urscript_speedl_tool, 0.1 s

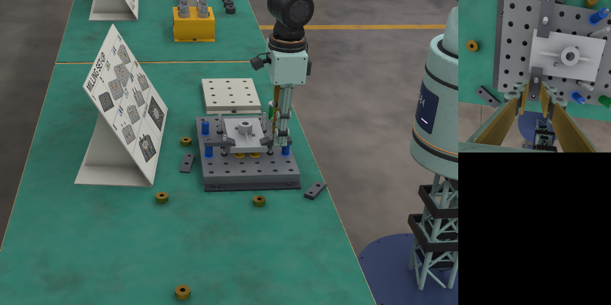R 157 823 1509, 0 100 0, -11 0 99, 25. Camera 904, 2 50 86, 100 -3 0

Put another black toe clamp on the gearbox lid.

speedl(in_tool([0.001, 0.000, 0.005, 0.00, 0.00, 0.00]), a=5)
rq_move(201)
